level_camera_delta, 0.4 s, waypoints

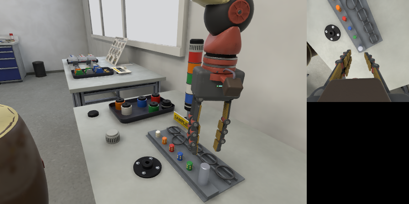R 128 251 348, -2 100 0, 100 2 2, 46. Camera 405, 0 39 92, 100 -1 0

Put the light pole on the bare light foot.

R515548506501489499500
